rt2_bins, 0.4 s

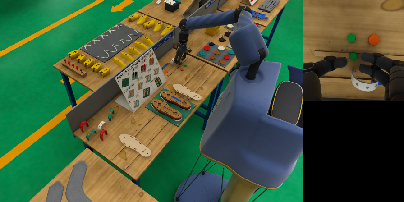R 634 -749 34, 0 0 -100, 17 99 0, 27, tips 0 -26 158, 15 24 160, -15 24 160. Base. Camera 52 930 1484, 30 -59 -74, -89 -46 0

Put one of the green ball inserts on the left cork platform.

0 127 127 110 128 129 128 230 128 133 129 128 124 128 128 124 128 128 128 128
